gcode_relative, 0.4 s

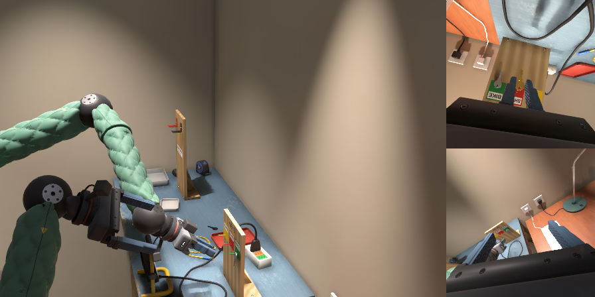R 510 -550 387, 88 -16 -44, -32 -89 -32, 110. L 753 -354 147, 78 -20 -60, 23 97 -3, 19. Base. Camera 236 -1358 863, 46 82 -34, 88 -48 1

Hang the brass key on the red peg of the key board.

T2 G91 G1 X8.7 Y-2.8 Z6.1 A0.0 B0.0 C0.0 S15.5
